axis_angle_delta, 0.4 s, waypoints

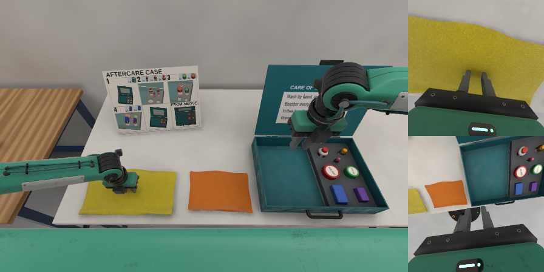R 420 -270 331, 1 0 -100, 1 -100 0, 24. L 400 300 29, 0 0 -100, 0 -100 0, 26. Base. Head 0 54. Camera 128 0 786, 58 0 -82, 0 -100 0

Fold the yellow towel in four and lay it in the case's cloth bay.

right position: 0.0 0.0 0.0
left position: 0.0 0.0 0.1; gripper: 6.0
base: 0.0 0.0 0.0
